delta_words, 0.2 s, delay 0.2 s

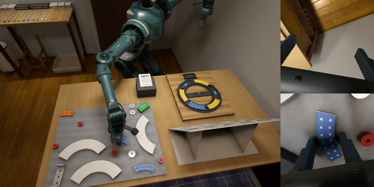R -93 762 351, 0 100 0, -12 0 -99, 44. L 442 527 1100, 0 100 0, 44 0 90, 110. Base. Camera 792, 1 76 65, 100 -1 0

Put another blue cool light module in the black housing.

R down 2 tipaway 0 close 40 L right 0 B500500500
